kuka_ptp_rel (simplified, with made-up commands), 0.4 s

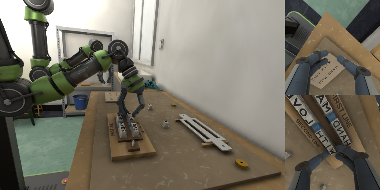R joints -10 2 120 -22 -91 -149, 488 -186 857, -5 2 -100, -88 47 5, 16, tips 0 -17 145, 12 17 147, -12 14 145. L joints 6 -9 138 -17 -92 -158, 407 289 896, 0 -1 -100, 83 56 0, 21, tips 0 20 146, 12 -19 147, -12 -18 147. Torso joints 569. Base. Camera 380 -706 1080, 28 92 -27, 96 -27 7

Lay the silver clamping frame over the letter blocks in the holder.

R: PTP_REL {A1 0.24, A2 1.33, A3 1.49, A4 -0.18, A5 -2.74, A6 -0.89}
R: GRIP(16.5)
R: SET_middle({middle_x 0.0, middle_y 1.4, middle_z 0.9})
